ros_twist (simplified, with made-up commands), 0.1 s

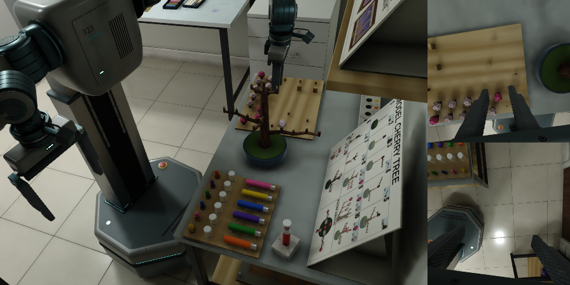R 382 -399 288, 0 0 -100, 0 -100 0, 128. L 523 296 147, -4 -2 -100, 26 -97 1, 38. Camera 950 -576 868, -46 54 -71, 82 55 -11

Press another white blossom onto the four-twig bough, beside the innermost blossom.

right_twist: {linear: {x: 0.000, y: 0.000, z: 0.000}, angular: {x: 0.00, y: 0.00, z: 0.00}}
right_gripper: {position: 0.128}
left_twist: {linear: {x: -0.162, y: 0.155, z: -0.107}, angular: {x: 0.03, y: -0.08, z: 0.02}}
left_gripper: {position: 0.038}
